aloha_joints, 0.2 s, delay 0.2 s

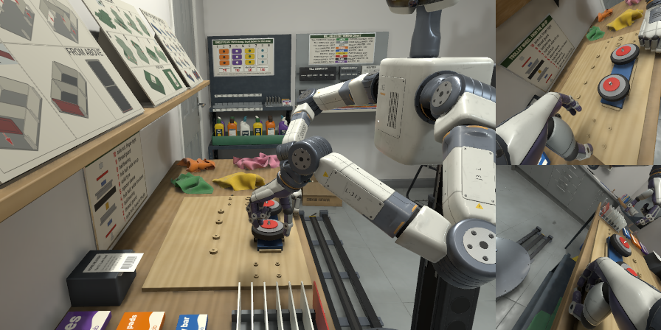R joints 65 58 -104 117 81 -32 -33, 368 -142 -3, 0 0 -100, 8 100 0, 2, tips 19 33 105, 18 58 108, 6 43 71, -10 40 63, -21 39 57. L joints 21 46 -19 122 57 -79 0, 479 212 136, 0 0 -100, -77 64 0, 64, tips 15 -7 125, 24 -86 126, 6 -87 126, -10 -40 66, -21 -39 59. Torso joints 759. Base. Camera 550 966 522, -2 -96 -29, -100 3 -2
[0.364, 0.801, -0.340, 2.127, 0.989, -1.380, 0.003, 0.67, 0.015, -0.007, 0.125, 0.024, -0.086, 0.126, 0.006, -0.087, 0.126, -0.010, -0.040, 0.066, -0.021, -0.039, 0.059, 1.140, 1.017, -1.823, 2.039, 1.421, -0.563, -0.582, 0.02, 0.019, 0.033, 0.105, 0.018, 0.058, 0.108, 0.006, 0.043, 0.071, -0.010, 0.040, 0.063, -0.021, 0.039, 0.057, 0.759, 0.000, 0.000, 0.000]

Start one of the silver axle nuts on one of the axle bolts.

[0.364, 0.802, -0.339, 2.127, 0.989, -1.380, 0.003, 0.67, 0.015, -0.007, 0.125, 0.024, -0.086, 0.126, 0.006, -0.087, 0.126, -0.010, -0.040, 0.066, -0.021, -0.039, 0.059, 1.203, 1.051, -1.783, 2.117, 1.447, -0.639, -0.533, 0.00, 0.018, 0.034, 0.105, 0.019, 0.054, 0.107, 0.006, 0.044, 0.066, -0.010, 0.041, 0.059, -0.021, 0.039, 0.054, 0.759, 0.000, 0.000, 0.000]
